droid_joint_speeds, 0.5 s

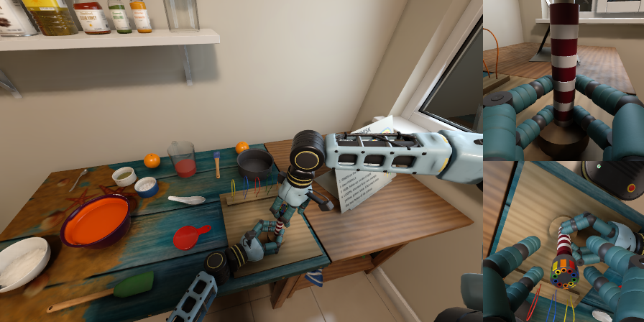R joints 114 61 -117 123 97 -79 -59, 396 -219 943, 0 0 -100, -48 88 0, 45, tips 19 -30 131, 19 30 131, -19 30 131, -19 -30 131. L joints 5 -5 -39 74 102 -33 -16, 411 -206 820, 32 -95 -1, -95 -32 0, 14, tips 19 16 130, 19 -14 130, -19 -15 130, -19 15 130. Torso joints 679. Base. Camera 134 -20 1389, 75 -17 -64, -22 -97 0

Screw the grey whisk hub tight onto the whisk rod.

[-0.07, -0.03, 0.06, -0.14, -0.01, -0.01, -2.21, 0.60, 0.000, 0.000, 0.000, 0.000, 0.000, 0.000, 0.000, 0.000, 0.000, 0.000, 0.000, 0.000, 0.00, 0.00, 0.00, 0.00, 0.00, 0.00, -0.01, 1.00, 0.000, 0.000, 0.000, 0.000, 0.000, 0.000, 0.000, 0.000, 0.000, 0.000, 0.000, 0.000, 0.001, 0.000, 0.000, 0.000]
